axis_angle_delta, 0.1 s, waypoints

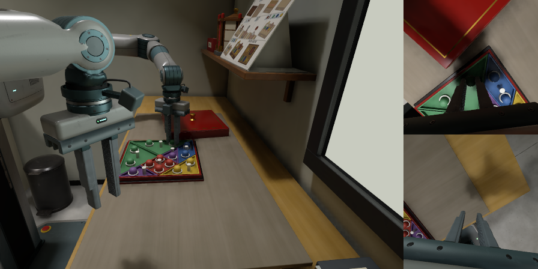R 470 -440 969, 0 0 -100, -64 -76 0, 31. L 595 51 847, 1 0 -100, 87 -49 1, 24. Base. Camera 598 -801 1247, 12 91 -40, 99 -12 4

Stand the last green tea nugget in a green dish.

right position: 0.0 0.1 0.0; rotation: -0.55 -0.49 -0.68 0.6
left position: 0.0 0.0 -0.1; rotation: -0.28 0.49 -0.82 0.6; gripper: 2.2
base: 0.0 0.0 0.0
